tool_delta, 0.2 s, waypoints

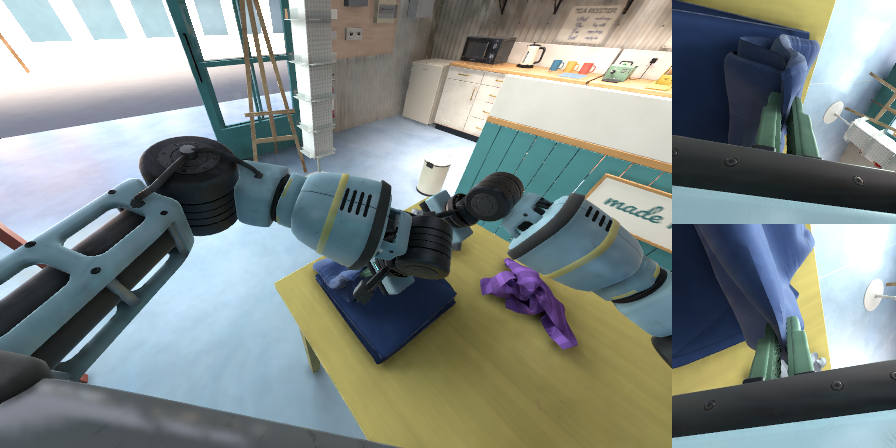R 210 410 413, -33 84 43, -48 -54 69, 8. L 57 413 298, -32 84 44, -48 -54 69, 7. Base. Head 9 43. Camera 1370, 0 68 73, 100 0 0

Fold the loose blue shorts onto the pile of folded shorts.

R499481503500500500499 L500482503500500500497 B500500500
